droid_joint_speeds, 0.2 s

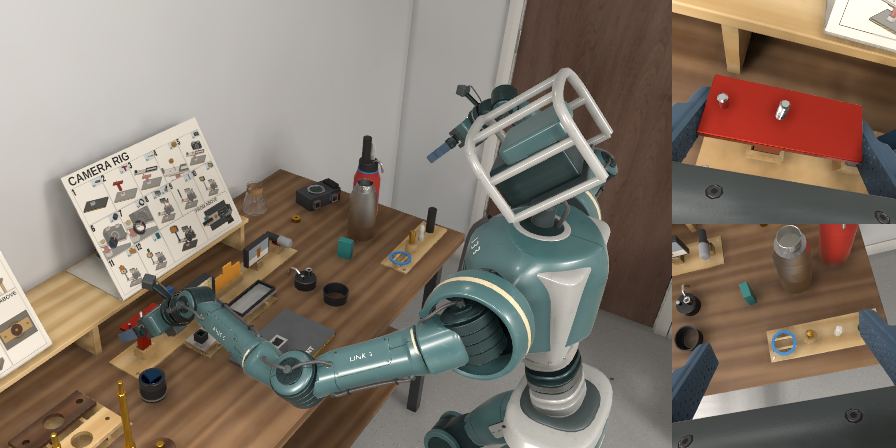R joints -29 83 65 128 -94 89 31, 390 -399 354, 64 0 -77, 0 -100 1, 110. L joints 58 28 -51 54 36 -42 -156, 750 298 93, 78 0 -63, 1 -100 0, 102. Torso joints 336. Base. Camera -196 1114 1120, 43 -73 -53, -85 -53 5

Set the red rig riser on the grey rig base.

[0.00, 0.01, 0.00, 0.00, 0.00, 0.00, 0.00, 0.00, 0.01, 0.27, 0.02, 0.69, 0.05, -0.75, 0.27, 0.24, 0.000, 0.000, 0.000, 0.00]
